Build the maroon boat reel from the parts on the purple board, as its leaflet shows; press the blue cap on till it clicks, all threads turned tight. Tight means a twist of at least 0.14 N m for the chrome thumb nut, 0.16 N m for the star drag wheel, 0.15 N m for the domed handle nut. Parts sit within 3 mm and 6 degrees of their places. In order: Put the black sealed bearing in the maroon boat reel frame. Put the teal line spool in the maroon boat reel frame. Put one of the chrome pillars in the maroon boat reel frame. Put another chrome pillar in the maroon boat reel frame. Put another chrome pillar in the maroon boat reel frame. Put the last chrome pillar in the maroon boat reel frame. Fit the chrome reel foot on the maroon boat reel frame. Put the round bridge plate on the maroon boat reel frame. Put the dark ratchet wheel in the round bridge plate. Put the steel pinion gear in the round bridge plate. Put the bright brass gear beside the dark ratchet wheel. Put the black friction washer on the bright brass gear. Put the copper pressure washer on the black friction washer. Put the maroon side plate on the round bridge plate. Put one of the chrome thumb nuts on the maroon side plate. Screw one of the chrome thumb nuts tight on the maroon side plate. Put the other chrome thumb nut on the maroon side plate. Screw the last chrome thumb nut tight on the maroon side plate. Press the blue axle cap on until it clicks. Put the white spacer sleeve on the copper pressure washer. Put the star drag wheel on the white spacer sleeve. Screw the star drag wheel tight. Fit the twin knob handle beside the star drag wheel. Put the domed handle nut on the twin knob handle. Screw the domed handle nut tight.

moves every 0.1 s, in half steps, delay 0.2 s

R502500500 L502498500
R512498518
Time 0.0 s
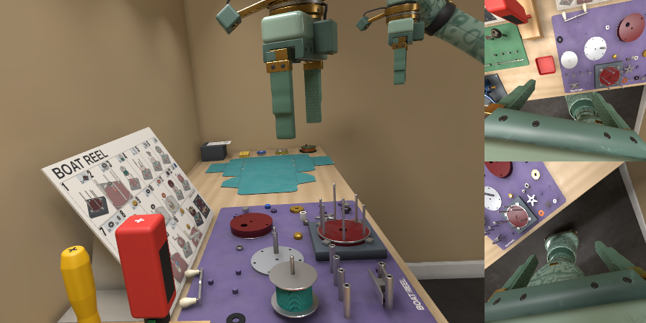C514 R591509443500600500545500589110e641468493 L518515353500600500545500589110e548485293

R526498548
R540498578
R551500598
R547498590
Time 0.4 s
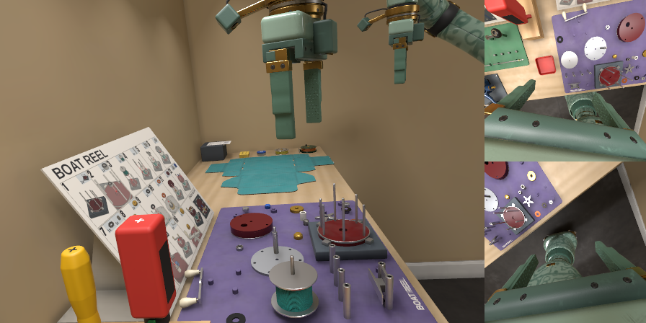C514 R595509449500600500545500589110e645469495 L518515353500600500545500589110e548485293

R534498567
R519498535 L500500498
R507500513
hold
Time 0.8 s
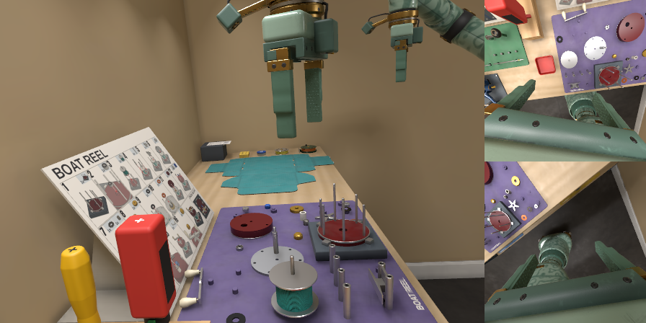C514 R603509466500600499545501589110e661474502 L518515353500600500545500589110e548485293

hold
R502498500
R504492499 L502492500e506486499
R504476497500500502500e500488500 L504476499e518456496
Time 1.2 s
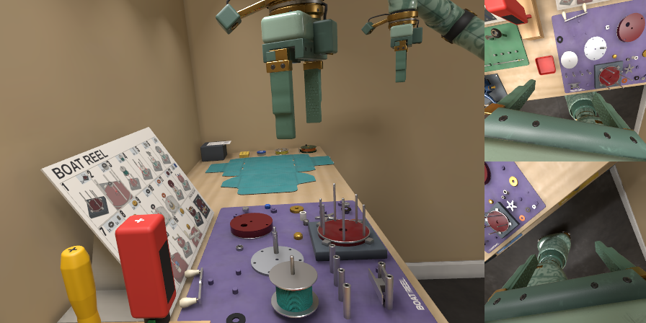C514 R603509466500600500545500589110e662474502 L518515353500600500545500589110e548485292

R504460497e500474498 L506460499500500502500e524436497
R504456499e501464496 L504454497e522432500
R502464500e501466496 L500462498e517442503
R496478501500500498500e499478496 L496478501e511460502
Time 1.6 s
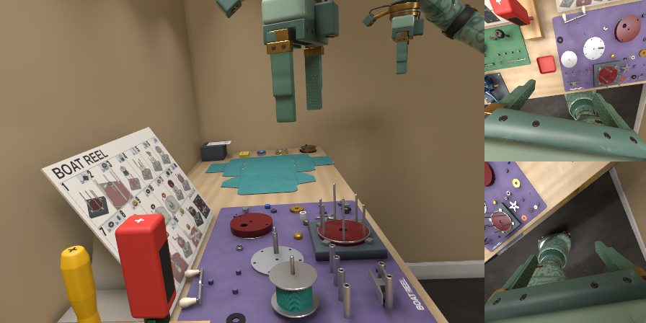C514 R604503466499600500545500589110e663471502 L518509353499600500545500589110e551477292

R496494501 L496496503e505482503
hold
L500498500500500500500
R502498500
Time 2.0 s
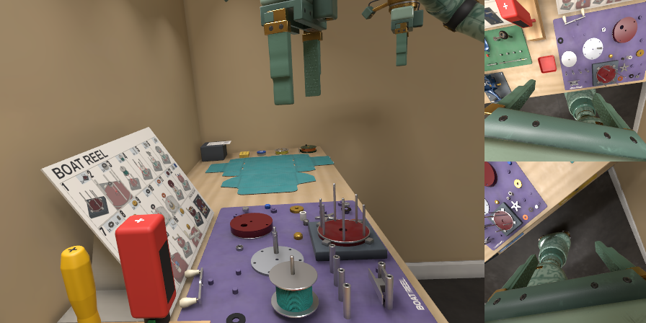C514 R603500466500600500545500589110e662466501 L518506353500600500545500589110e554468293

hold
L502500500 B501499501
B503494503
B506486507
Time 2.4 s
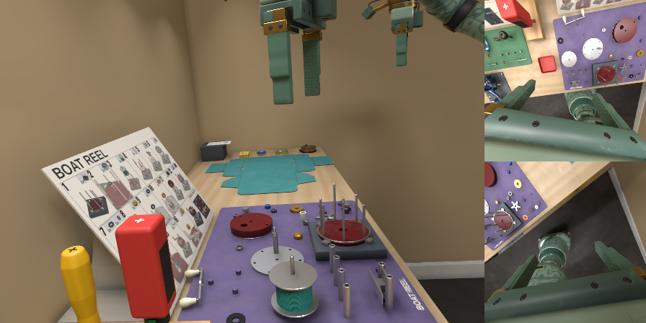C514 R603499467500600500545500589110e662466501 L518506353500600500545500589110e554468293

B510479511
B514472515
B518465519
B521460522
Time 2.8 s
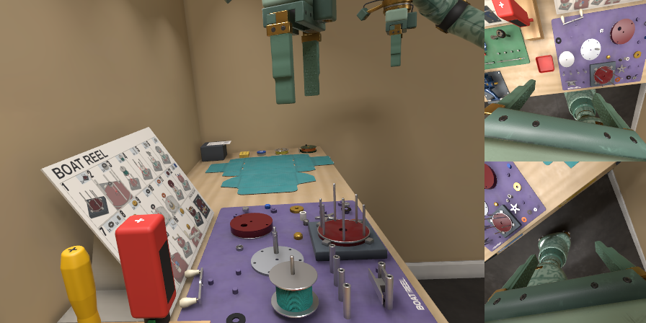C514 R601499474500600500542500591110e659466511 L519506358500600500543500590110e556468299

B523455524
B525451526
B526449527
B527448528
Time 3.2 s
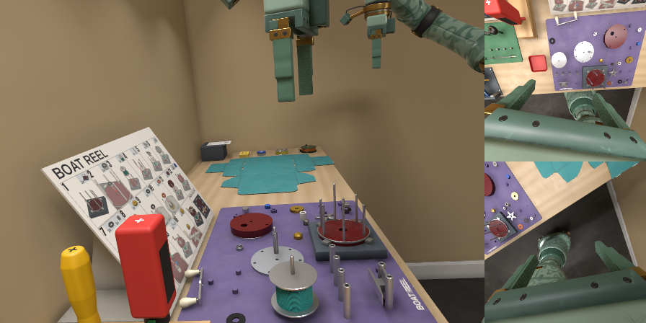C514 R593499490500600500536500593110e648466531 L519506369500600500536500593110e561468313

B527447528
B527448528
B526451526
B524454524
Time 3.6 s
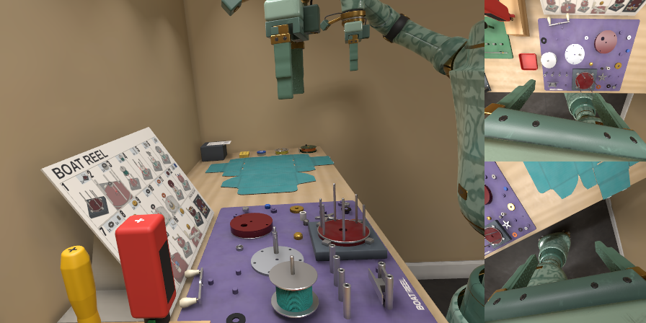C514 R583499509500600500528500596110e634466554 L519506382500600500528500596110e566468329

B521458522
B519463520
B515469516
B512476513
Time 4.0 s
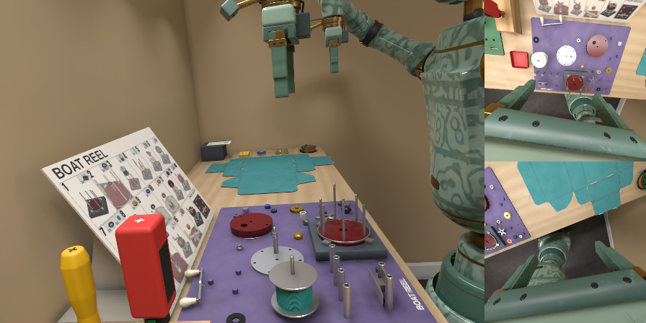C514 R574500522500600500522500598110e625466568 L518506392500600500523500597110e568468340

B508484509
B504492504
hold
hold
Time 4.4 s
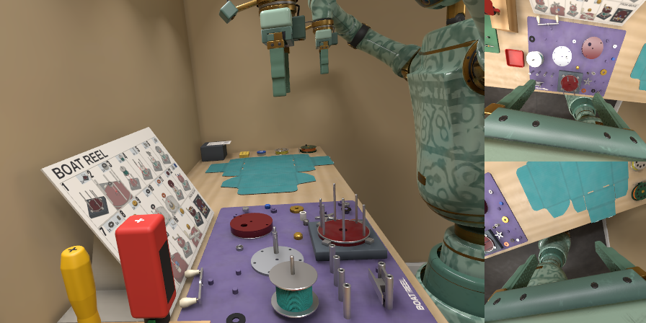C514 R569500529500600500519500598110e617466578 L518506397500600500519500598110e569468348

hold
hold
hold
L494504504500504500500
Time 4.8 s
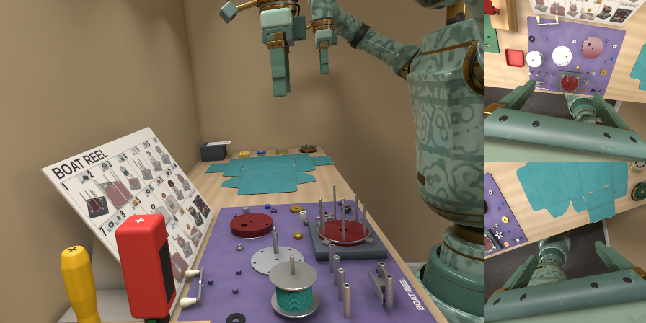C514 R569499529500600500519500598110e616466579 L518506397500600500519500598110e569468349

L477518510500514500500
L454536519500524500500e468514528
L438556529502534500500e457522539
L427574535502544500500e450534546
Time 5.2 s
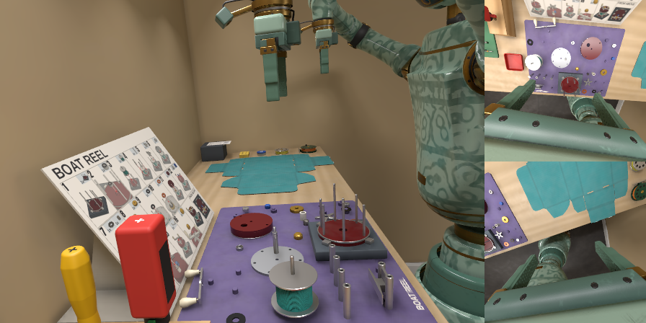C514 R569499529500600500519500598110e616466579 L513510399500600500528500596110e565470352

L425588534500548500500e448542552
L429592533500548502500e452550549
L444586530500542504500e461550543
L460570523500534504500e471544532
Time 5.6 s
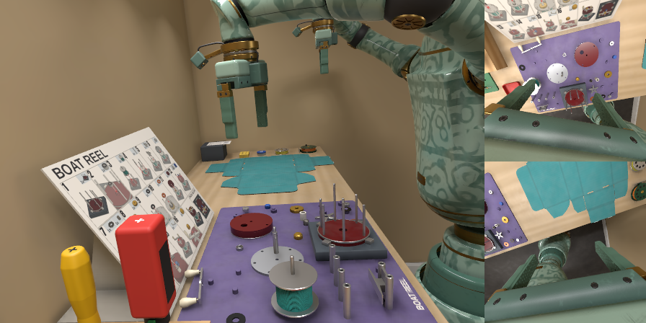C514 R569499529500600500519500598110e616466579 L497527406502600500558499581110e554478363

L477544514500522502500e485528519
L490518505e498508506
Le502502498
hold
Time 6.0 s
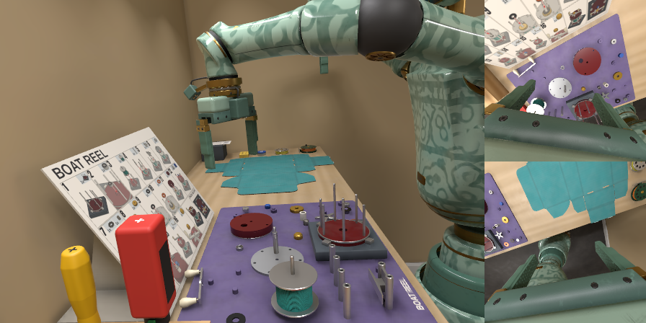C514 R569500529500600500519500598110e616466579 L492538409501600500571499570110e550484368

hold
L500532500500504502460
L500568500500510502460
L502604500502514500460
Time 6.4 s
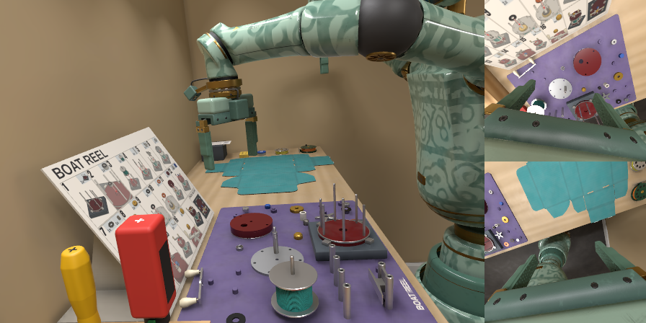C514 R569499529500600500519500598110e616466579 L491540409500600500572500570090e550485367

L500622500502516500460
L500626500502516500500
L500616502502514502500e496558506
L502588500502510502500
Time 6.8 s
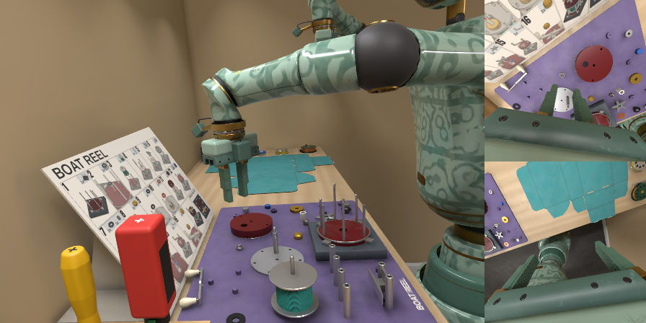C514 R569499529500600500519500598110e616466579 L491564409501600500579499561030e549499367

L502558500500506502500
L502528500
hold
hold
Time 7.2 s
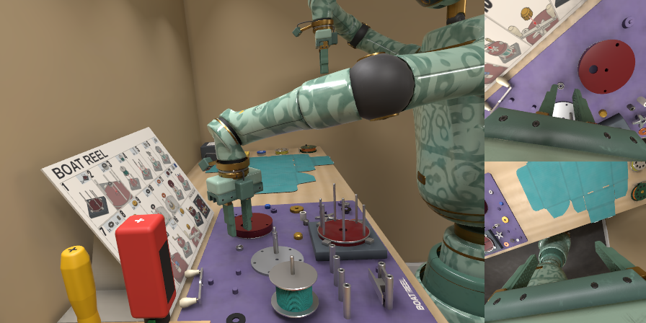C514 R569499529500600500519500598110e616466579 L491578409500600500582500557030e548506368

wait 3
L500498500
hold
hold
L497514490
L493530483
